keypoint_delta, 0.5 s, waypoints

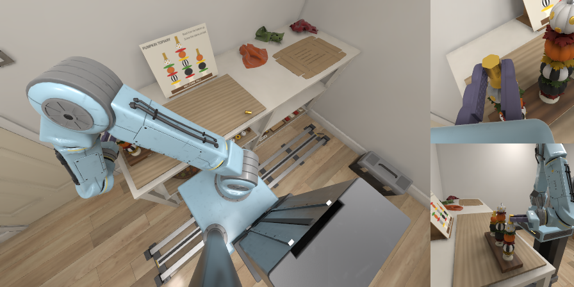R -392 472 291, -10 11 99, 100 -1 10, 17. Camera 701, 0 89 46, 100 0 0

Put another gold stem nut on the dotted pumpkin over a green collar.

R500500499490499498510499500
